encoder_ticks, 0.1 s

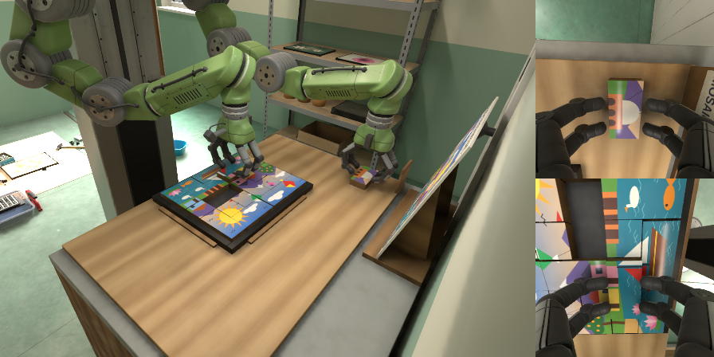R joints -31 -30 81 64 116 153 -33, 389 -9 893, 0 0 -100, -100 0 0, 38, tips 18 -27 130, 18 27 130, -18 26 130, -18 -27 130. L joints 2 33 31 40 47 -131 -135, 644 222 877, 0 0 -100, 100 1 0, 48, tips 18 32 130, 18 -32 130, -18 -32 130, -18 32 130. Torso joints 687. Base. Camera 858 -512 1323, -49 68 -55, 79 61 5
1690,1701,2970,2780,3364,3790,1674,38,18,-27,130,18,27,130,-18,26,130,-18,-27,130,2076,2422,2404,2501,2588,558,518,48,18,32,130,18,-32,130,-18,-32,130,-18,32,130,687,0,0,2048

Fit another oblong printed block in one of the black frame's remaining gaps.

1689,1698,2963,2775,3397,3752,1707,23,18,-23,129,18,19,127,-18,19,127,-18,-19,128,2076,2423,2392,2508,2584,565,512,48,18,31,130,18,-32,130,-18,-32,130,-18,32,130,689,0,0,2048
